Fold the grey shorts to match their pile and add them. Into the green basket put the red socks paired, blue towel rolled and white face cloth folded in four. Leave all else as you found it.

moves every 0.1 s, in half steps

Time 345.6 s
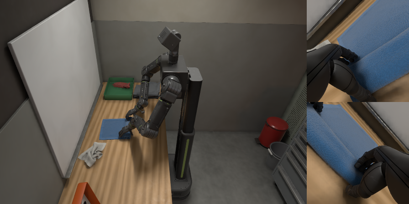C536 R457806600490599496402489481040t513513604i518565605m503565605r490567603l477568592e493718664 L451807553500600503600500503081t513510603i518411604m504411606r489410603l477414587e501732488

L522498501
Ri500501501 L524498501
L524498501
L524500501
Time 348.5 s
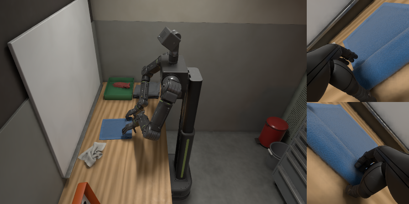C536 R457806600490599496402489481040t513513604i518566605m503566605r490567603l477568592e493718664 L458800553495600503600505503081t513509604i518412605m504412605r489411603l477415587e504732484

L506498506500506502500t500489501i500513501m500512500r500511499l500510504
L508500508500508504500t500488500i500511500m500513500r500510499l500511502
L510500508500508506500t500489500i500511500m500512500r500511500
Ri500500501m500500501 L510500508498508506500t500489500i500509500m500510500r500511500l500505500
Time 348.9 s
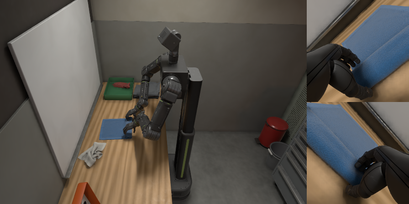C536 R457806600490599496402489481040t513513604i518566605m504566605r490567603l477568592e493718664 L459800555493600503600507500054t513494605i518428606m503428605r489426602l477429592e504732484

L510500506498508506500t500490500i500505500m500503500r500507500
L508500504500508504500t500499500i500501500m500501500r500501500l500502500
L506504502500508504500t500498500i500503500m500501500r500502500
L504512500t501484497i500511498m500506499
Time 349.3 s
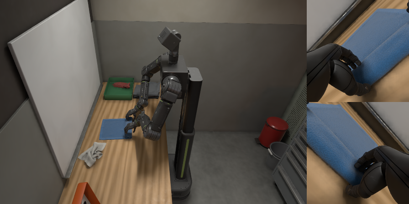C536 R457806600490599496402489481040t513513604i518566606m504566606r490567603l477568592e493718664 L460800556490599503599510495042t513488605i518433606m503432605r489432602l477432591e505732484

L502520500t500499500i500501500m500502500
L502526500
L504526500
Ri500500499m500500499 L502522500
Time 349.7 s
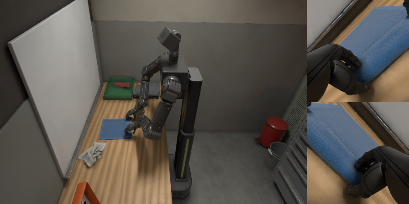C536 R457806600490599496402489481040t513513604i518566606m504566606r490567603l477568592e493718664 L460804556490599503599511494038t513485605i518435606m503435605r489434602l477432591e506733485

L502516500
hold
hold
hold
hold
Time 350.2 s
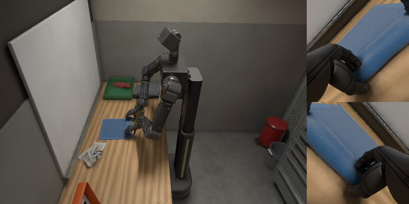C536 R457806600490599496402489481040t513513604i518566605m503566605r490567603l477568592e493718664 L460806556489599503599511494039t512486605i518435606m503435605r489434602l477432591e506734486

R502502500
Ri500500501m500499501 L502502500
hold
L502504500
hold
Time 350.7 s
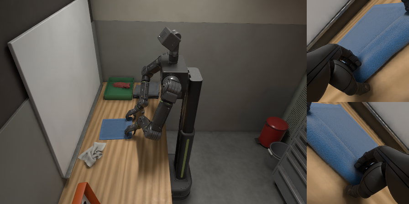C536 R457806600490599496402489481040t513513604i518566606m503566606r490567603l477568592e493718664 L460806556489599503599511494040t512486605i518435606m503435605r489434602l477432591e506734486

L500504500i500499499
Lm500499501
Lr500499500
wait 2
R500500498t500505500i500494499m500494499r500495500l500495500 Lt500495500i500504501m500505500r500505500l500506500
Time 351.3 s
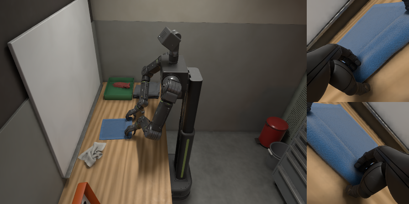C536 R457806600490599496402489481040t513513604i518566606m503566606r490567603l477568592e493718664 L460807556489599503599511494040t512487605i518434605m503435605r489434602l477432591e506734486

R496500498 L498502500
Ri500495500r500494500l500495500 L496502500t500495500i500504501m500506500r500505500l500506500
R494500500t500504500i500496500m500495500r500494500l500495500 L494502500t500495500i500505500m500506500r500505500l500505500
R494500500i500496500r500494500l500495500 L494500498t500495500i500506500m500506500r500505500l500505500
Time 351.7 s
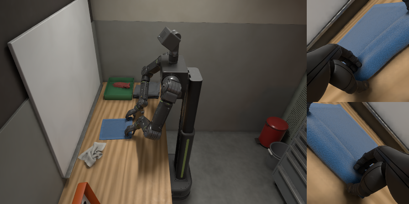C536 R456806599490599496402489481029t513518604i518560605m503560605r490560603l477561592e493718664 L459807556489599503599511494029t513481605i517439606m503440606r489440602l477440592e506734486

R494500500t500504500i500495500m500496500r500494499l500495500 L494502498t500495500i500506500m500506500r500505500l500505500
R494502500t500504500i500496500m500496500r500494499l500495500 L496502498t500495500i500506500m500506500r500505500l500505500
R494500500t500504500i500496500m500496500r500494500l500495500 L496502500t500495500i500506500m500506500r500505500l500505500
R494500500t500504500i500495500m500496500l500495500 L496502498t500495500i500506500m500506500r500505500l500505500
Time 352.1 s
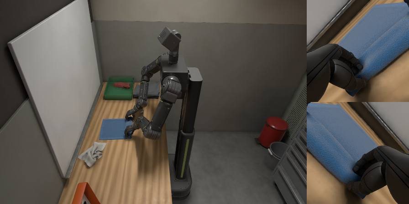C536 R455807599490599496402489481020t513522604i518555605m503555605r490553602l477555592e493718664 L458806556489599503599511494017t513475605i518445606m503446606r489445602l477446592e505734486

R494500500t500505500m500496500r500495500l500494500 L494502498t500495500i500507500m500506500r500505500l500505500
R494502500t500505500i500495500m500496500r500494500l500494500 L494502498t500495499i500507499m500506499r500505500l500505500
R494502500t500506500i500494500m500495500r500494499l501494500 L494504498t500494499i500508499m500507499r500505500l500505500
R492500500t499507500i500494500m500495500r500494499l501494500 L496504498t500494499i500507499m500506499r500505500l500505500
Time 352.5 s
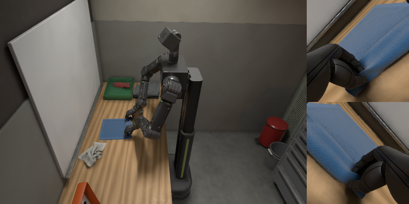C536 R454806599490599496402489481014t514523605i518550606m503551605r490548603l476548592e492718663 L456806556489599503599511494008t513472605i518451606m503452606r489451602l477452592e505733487

R492500500t499508499i500493499m500495500r500494499l500494500 L496504498t500499500i500507500m500506500r500505500l500505500
Rt499509499i500493499m500495500r500495500l500494500 L496502498i500507498m500506499r500506500l500505500
Rt499505499i500493499m500495500r500495500 Li500508498m500507499r500506500l501505500
Ri499493499m500494500r500494500 Lm500507499r500506500
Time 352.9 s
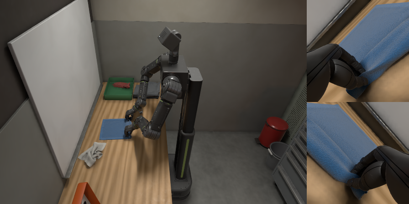C536 R453806599490599496402489481009t514525606i518546606m503546606r490543603l476541592e492718663 L455806555489599503599511494007t513475606i518456606m503457606r489457603l476459592e504733487

Ri499497499m500493499
Rm500493499 Lt501478493i498508497m501505497
Rt499517496i500493498m500496498 Lt504463484i497516492m502509494
R502502502t502533487i499485493m501492495r500499499 Lt506454474i497522488m502512492
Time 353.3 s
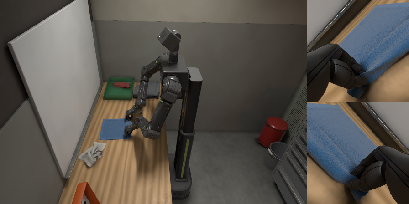C536 R452806599490599496402489481007t514523606i518542605m503543607r489539603l477540592e492718663 L455806555489599503599511494002t513473605i518458605m503458606r489461603l477460592e504733487

Rt504545477i497478489m501489493
Rt505546473i497476486m501487492
Lt506457474i497523487m502514492
hold
hold
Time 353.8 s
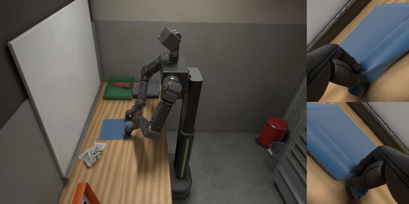C536 R453806599490599496402489481003t515527606i518543606m504543606r489539603l477540592e492718663 L455806555489599503599511494001t513471605i518458606m503458606r489461603l477460592e504733487

R508500502500502494500 L510502500500498494500
R516496503500502488500 L518500501500498490500
R522494503501500482500 L522496501501500482500
R522490501501500476500 L522494499501500476500
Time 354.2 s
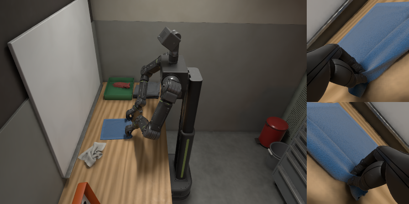C536 R454806599495600496402494482003t514527606i518543606m504543606r489539603l477540592e491717664 L457806556494600503600506494001t513471605i518458606m503458606r489461603l477460592e504733486

R514488501503500472500 L514488499501500472500
R502484500503500470500 L504486498501500468500
R496484500503500468500 L496484498501500468500
R490482500501500468500 L492484498503500468500
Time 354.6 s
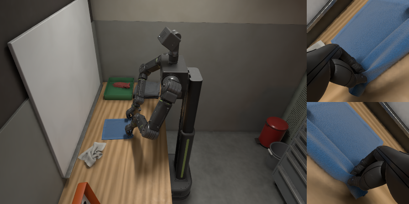C536 R456804600511599497402511482003t514527606i518543606m504542605r489539602l477540592e487713665 L459804555511599504599489494000t513471605i518458605m503458606r489461603l477460592e501731485

R490482500501500468500e456462488 L490484498503500468500
R488482500501500468500 L486482499503500468500
R484484499503500468500 L484484499501500468500
R480484497503500468500 L480484499501500468500
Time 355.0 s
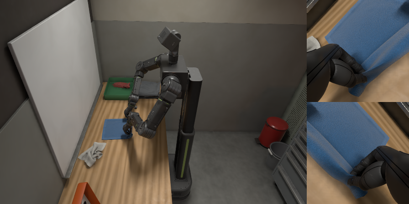C536 R455801600530596498406529482003t514527606i518542606m504542605r489539602l477540592e481707663 L457801555529595506596471494000t513471605i518458605m503458606r489461603l477460592e496728485

R474486497503500468500 L476486497501500468500e457478514
R472488497501500468500 L472488497501500468500
R472492499501500468500 L470492497501500470500
R472496497501500468500 L470498497503500470500
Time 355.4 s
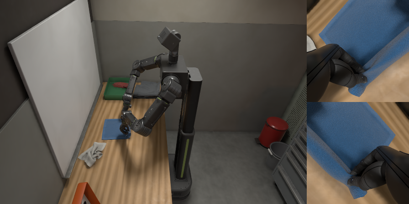C536 R450799599547588499413546483002t514527606i518542605m504541605r489538602l477540592e474702658 L453799555546588506589454494000t513471605i518459605m503459606r489461603l477460592e489725488

R470502497503500468500 L470502497503500470500
R470506497503500468500 L470506497503500468500
R470510497501500470500i497476487 L470510497501500470500
R472514497501500470500 L472514497501500470500
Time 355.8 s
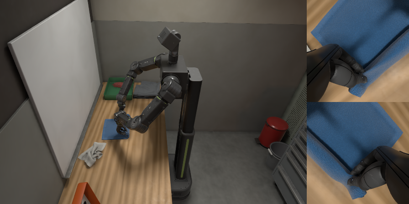C536 R445799599562578501423561484002t515527606i518542606m504541605r489538602l477540592e470703650 L448800555562578508579439493000t513471605i518459605m503459606r489461603l477460592e484723494

R474518499501500474500 L472518499501500474500
R478520497501500478500t504544474i497476486 L478520499501500478500
R484518497501500484500 L482518499501500484500
R490516498500500488500 L488516498500500490500
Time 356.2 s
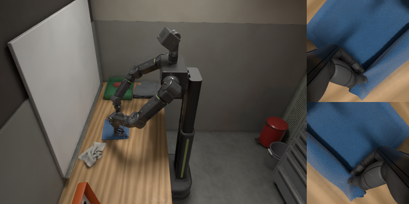C536 R441803599573569501432572484001t515528606i518543606m504541605r489538602l477540592e469708641 L444803555572569508569428493000t513472606i518459605m503459606r489461603l477460592e480723504

L494510498500500494500
R500504500
hold
L504498500
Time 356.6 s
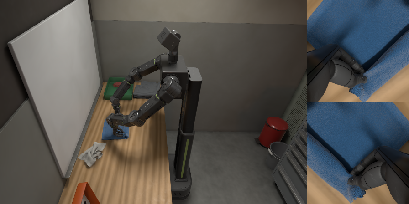C536 R440804599575567501434574484001t515528606i518543606m504541605r489538602l477540592e470710637 L443804554574567508567426492000t513472606i518459605m503459606r489461603l477460592e480722507

hold
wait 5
R500498498 L498498500
R494500498 L492500500
R490500498500498500500 L488500500
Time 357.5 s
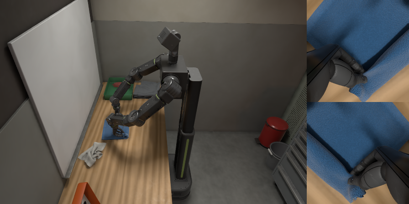C536 R440804598574567501434574484001t515528606i518543606m504541605r489538602l477540592e470710637 L443804554574567508567426492000t513472606i518459605m503459606r489461603l477460592e479722508

R490502498 L486500497
hold
hold
hold
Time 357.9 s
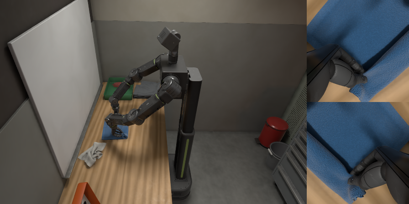C536 R438804598574567502434574483001t515528606i518543606m504541605r489538602l477540592e470710634 L441805554574567508567426492000t513472606i518459605m503459606r489461603l477460592e479722510

L502498500
R502498500
hold
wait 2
Rt503536482i498482491m500493496r500503500l499503500 Lt504464481i498516492m501508495r500497500l499497500
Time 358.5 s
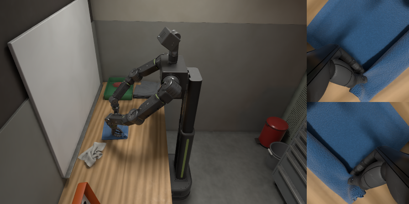C536 R438805598574567502434574483001t515528606i518543606m504541605r489538602l477540592e470711634 L441805554574567508567426492000t513472606i518459605m503459606r489461603l477460592e478722510

Rt499517494i499496497m500503499r499510501l498511501 Lt501483493i499502498m500498498r500494499l499491501
Rt498501499i500508500m500510500r500511501l500513500 Lt499500498i500490500m499489500r500488500l499487500
Rt498497499i500512500m501510500r500508500 Lt499503499i500487501m498489500r500491500l500490500
Ri500508499m500508500r501507499 Lt499505500i500491499m499491500r500492500l500495499
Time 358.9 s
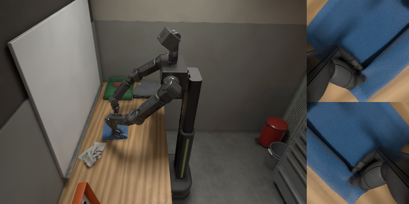C536 R438805598574567502434574483010t514528605i518551606m503550605r489549603l476552592e470711634 L441805554574567508567426492009t513471604i518450606m504450605r489451602l476449592e478722510

Rt498496499i500504499l501503500 Lm499496500l501496500
Rt499499500i500499500m500501500 Lt500501500i500500499m500499500
Rm500499500r500501500 Li500501500m500501500
Rt501505499i500499500r500497500l500497500 Lt500498500i500498501l500501500
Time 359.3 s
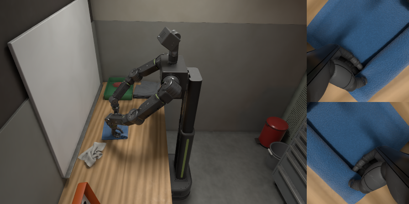C536 R438805598575567502434574483015t512525604i518553606m503553605r490553602l477555592e470711634 L441805554574567508567426492015t513474604i518446605m503447605r489447602l477445592e478722510

Rt501513496i500495498m500497499r500495500l500496500 Lt501493499i500501500r500503500l500503500
Rt501515496i500494498m500496499 Lt501488497i500504499m500503499
Rt501509497i500496498m500497499 Lt501488496i500506498r500503500l500503500
Rt501504499i500498500m500499500l500499500 Lt500494498i500503499r500502500
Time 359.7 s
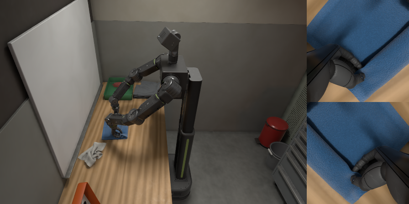C536 R438805598575567502434574483005t513534602i518551604m503551605r490549602l477551592e470711634 L441805554574567508567426492004t513465602i518448604m503449605r489451602l477449592e478722510

Rt500501500i500499500r500499500l500499500 Lt500499500i500501500l500502500
Rt500499500i500499500 Lt500502501i500499500
Rt500499501l500499500 Lt500503501r500501500
Rt500499501i499500500r500499500
Rt500499501i500501500 Lt499502501i500500501m500500501
Rl500499500 Lt499502501i500499501m500499501
R500496500t500499500r500499500 L500496500
R492492500 L492492500i500501500m500501500r500501500l500501500
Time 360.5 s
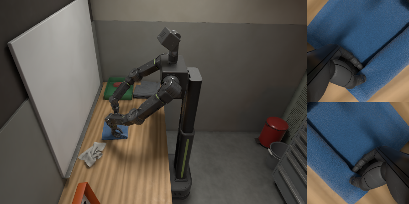C536 R438804598575567502434574483008t513531604i518552605m503551605r490547602l477549592e470711634 L440804554574567508567426492009t513469604i518447605m503449605r489452602l477450592e478722510

R484486497 L484486499i500501500m500501500
R476484497 L478484497l500501500
R476482497 L478484497r500501500l500501500
L486488497
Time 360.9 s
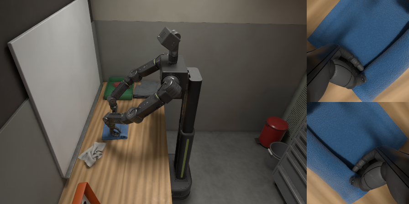C536 R434802598575567502435574483009t513530604i518552605m503551605r490547602l477548592e469710631 L437802554574567508567426492008t513469604i518448605m503450605r489453602l477452592e477720513

R494492500 Lt500505500m500498500r500494500l500494500
hold
Lm500498500
Lt500501500
Rt500499500 Ll500499500
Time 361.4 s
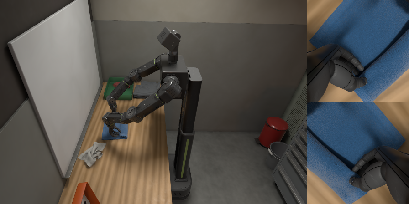C536 R433802598575567502434574483009t513530604i518552605m503551605r490547602l477548592e468710631 L436802554574567508567426492014t512474604i518448605m503448605r489447602l477446592e476719513

R502490500500502506500t500497501i500502501m500502501r500502500l500502500 L500490500500502506500t500506500i500494500m500494500r500494500l500494500
R500476500499502514500t500490501i500508501m500509501r500509501l499509501e490472542 L500476500500502512500t500511500i500488500m500488500r501490500l500490500
R500462502499502524500t500484500i500513500m500515500r500519500l499515501e487454566 L500462498499500522500t500515500i500486500m500486500r500486500l500489500
R502452500499500532500t500484500i500513500m500514500r500516500l500515500e489442576 L502454498499500532500i500490500m500490500r500489500l501491500
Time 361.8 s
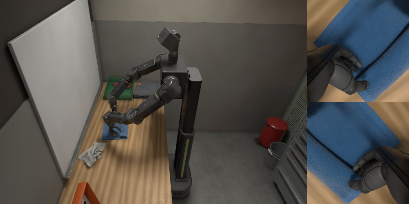C536 R433799598570571501430569484026t513521605i518560606m503559606r490556603l476557593e467706637 L435799554570571507571430492034t512484604i518437605m503437605r490438602l477436592e477719508

R510454500497500538500e495442578 L508454498498500538500t500506500r500494500l500493500
R518460501496500540500m500504500r500506500l501508499 L518460499498500540500
R528468501496500540500 L528468501498500540500e521498431
R538474502496500540500 L536474501498500540500e526500439
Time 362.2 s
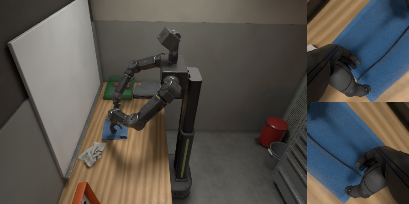C536 R434793598552586500416551483044t513511605i518568606m503568605r490568603l477569592e467696650 L437793554552585506585448493045t512490604i518432605m503432605r490432602l477430592e480719494

R544480500496500540500 L542480504500500540500e530504447
R544486500496500540500 L544484504500500540500
R542490500496500540500 L542490504498500540500
R536494501496500542500 L538494502498500540500
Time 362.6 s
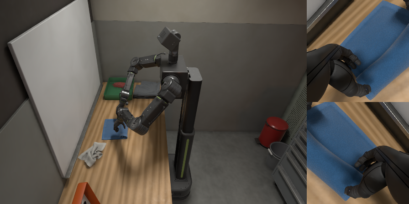C536 R440790598530595499406530482045t513511605i518568606m503568605r490568603l477570592e472696659 L442790554530595506595470494045t512490604i518432605m503432605r490432602l477430592e486720485

R532498501496500542500 L534500501498500540500
R530504501496500542500 L532504501498500542500
R526506501496500540500 L528506501498500540500
R524510501498500538500e536540511 L526508501498500538500
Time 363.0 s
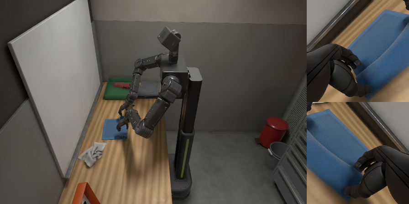C536 R444791599507600497402506482045t513511605i518568606m503568605r490568603l477570592e480703665 L447791554507600504600494494045t512490604i518432605m503432605r490432602l477430592e493724482

R520510501499500532500 L520510501499500532500
R516510499499500526500 L516510501499500526500e518514503
R510506498497500518500 L510508500499500516500e510508502
hold
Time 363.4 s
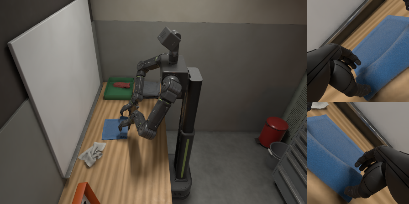C536 R446792599491599496402490482045t513511605i518568606m503568605r490568603l477570592e484708666 L449792555490599504599510494045t512490604i518432605m503432605r490432602l477430592e497727482

hold
R502500500
L502498500
hold
Rt500497500i500503500m500502500r500503500l500503500 Lt500499500r500502500l500502500
R498500500502500498500t500492500i500508500m500508500r500508500l500508499 L502500500t501492500i500504500m500502500l500503500
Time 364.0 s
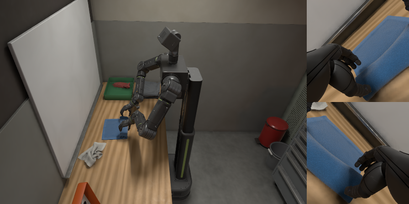C536 R446793599489599495402488482046t513510605i518569606m503569605r490569603l477571592e485708666 L449793555490599503599511494045t512490604i518432605m503432605r490432602l477430592e498727482

R496502502502502496500t500487500i500513500m500513500r500513500l500511497 L504502500t500498500i500502500l500501500
R490504502500504492500t500484499i500515499m500516500r500516499l500512495 Lt501490499i500505500m500503500l500501500
R488506502500506490500t500486498i500511499m500514500 L506504500t500502500i499500500m500501500
R486506501500506490500i500507499r500507500l500507497 L506504500i500499500
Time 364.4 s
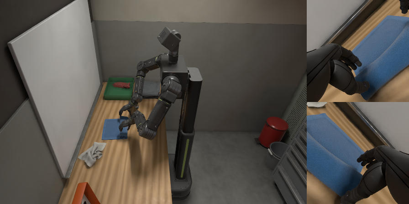C536 R445794599493600496402492484080t513493604i518585605m503586606r489586602l477584588e484708665 L449793555490599503599511494035t513482604i518436605m503435605r490434602l476432592e498728482

R486506503500506490500i500504499r500504500 L508506500498500502500
R486506503500506490500 L506506500
R488506504500506490500 L506506500
R488508504502504490500 L506504500
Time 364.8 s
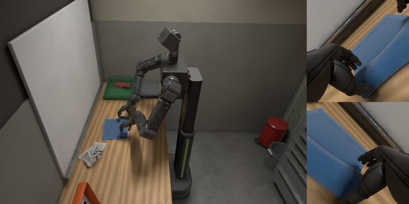C536 R443795600499600496401498487081t513489603i518587605m503590606r489590602l477586587e482707664 L450794555489599503599511494040t513487604i518434605m503434605r490434602l476432592e498728483

R490506504502504492500 L506504500
R490504504500504492500
R494502502 L504502498
hold
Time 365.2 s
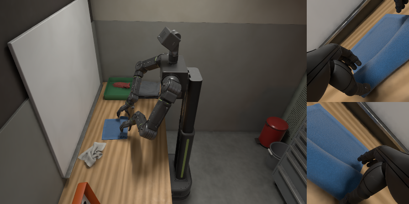C536 R441796600503600497401503490081t513489603i518587605m503590606r489590602l477586587e480706663 L451795555489599503599511494040t513487604i518434605m503434605r490434602l476432592e499729483

hold
hold
R502500500
R502506500 L502504500
R500512500502500498500 L502510500500498500500
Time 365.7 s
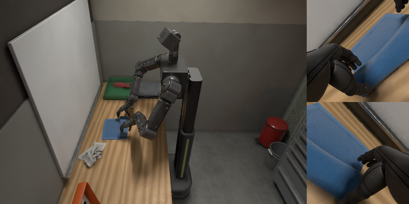C536 R441797600504600497401503490081t513489603i518588605m503590606r489590602l477586587e480707662 L451795555489599503599511494040t513487604i518434605m503434605r490434602l476432592e499729483

R500520500 L502520500
R500524500500500496500 L502526500
R500528500 L502530500
R500528500e495510482 L502530500
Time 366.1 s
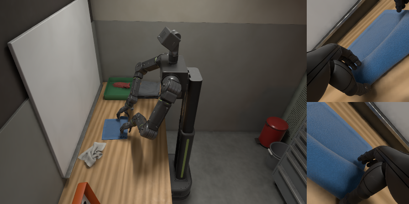C536 R440801601506600497401505490081t513489603i518588605m503590606r489590602l477586587e480708661 L451800555489599502599511495040t513487604i518434605m503434605r490434602l476432592e500730485

R500528500500500498500e495510482 L502528500
R500526500 L502524498
R500520500500500498500 L502520498502500498500
R502514500500500498500 L502516500
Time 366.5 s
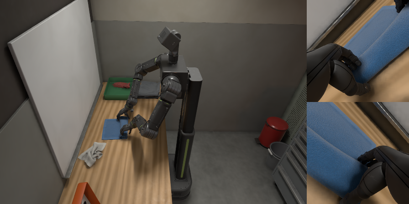C536 R440805601507600497401507490081t513489603i518588605m503590606r489590602l477586587e480710658 L451804555489599503599511495040t513487604i518434605m503435605r490434602l476432592e501731486

hold
R502502498 L502504500500500500500
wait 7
Lm501499500
hold
hold
